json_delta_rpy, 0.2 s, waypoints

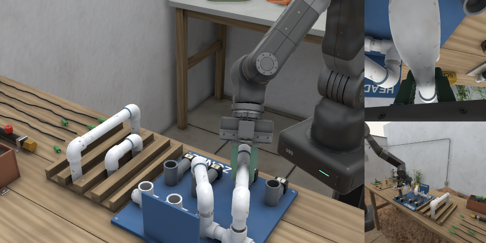R 525 91 124, 43 43 -79, -71 71 0, 26. Camera 1078 638 729, -50 -69 -52, -81 59 -1

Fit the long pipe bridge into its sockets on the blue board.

{"arm": {"position": {"x": 0.1, "y": -0.7, "z": -10.6}, "rotation": {"roll": 0.1, "pitch": 0.1, "yaw": 0.0}, "grip": 0.14}}
